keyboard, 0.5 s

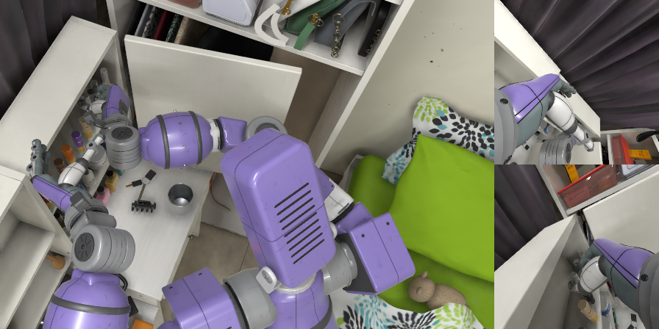R -251 981 638, -76 52 38, 45 0 89, 9, tips 15 29 124, 15 64 126, 6 44 74, -10 40 66. L -218 773 406, 6 11 99, 93 -36 -1, 96, tips 15 12 123, 21 -106 124, 4 -106 125, -13 -107 122. Camera 1484, 10 89 44, 99 -12 0

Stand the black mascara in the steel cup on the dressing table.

R> x9 thumb 0 5 -1 index 1 -8 -2
